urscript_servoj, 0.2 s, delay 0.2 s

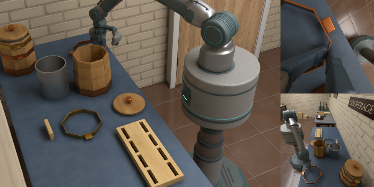R joints 45 69 65 0 45 -100, 517 -492 31, 0 0 -100, -82 57 1, 2. Torso joints 266. Base. Camera 594 1375 1247, -12 -77 -63, -99 16 -1
servoj([0.7904, 1.2123, 1.1362, 0.0002, 0.7940, -1.7497])
rq_move(248)
set_torso([0.266])
set_base([0.000, 0.000, 0.0000])

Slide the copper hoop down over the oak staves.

servoj([0.7785, 1.0178, 1.2373, 0.0022, 0.8761, -1.8292])
rq_move(255)
set_base([0.000, 0.000, 0.0001])
